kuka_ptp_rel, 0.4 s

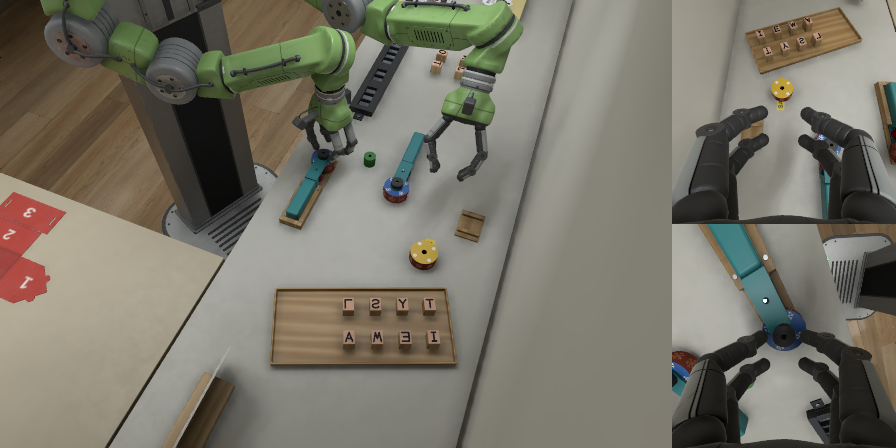R joints -42 -12 61 60 126 140 -11, 390 82 49, 0 0 -100, -100 2 0, 35, tips 19 -25 146, 18 26 146, -18 25 147, -18 -25 146. L joints 10 15 52 42 77 -117 62, 652 150 149, 26 -56 -78, -91 -42 0, 36, tips 18 26 147, 18 -26 146, -18 -26 147, -18 26 146. Torso joints 718. Base. Camera 961 -431 874, -41 38 -83, 68 73 0

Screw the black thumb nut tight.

R: PTP_REL {A1 0.12, A2 -3.04, A3 7.55, A4 -0.66, A5 -4.58, A6 6.08, A7 -4.81}
R: GRIP(48.6)
R: SET_thumb({thumb_x -0.1, thumb_y -9.2, thumb_z 0.0})
R: SET_index({index_x 0.0, index_y 8.3, index_z 0.0})
R: SET_middle({middle_x 0.0, middle_y 9.3, middle_z -0.1})
R: SET_ring({ring_x 0.0, ring_y -9.5, ring_z -0.3})
L: PTP_REL {A1 0.00, A2 -0.07, A3 0.06, A4 0.04, A5 0.01, A6 -0.02, A7 0.03}
L: GRIP(36.0)
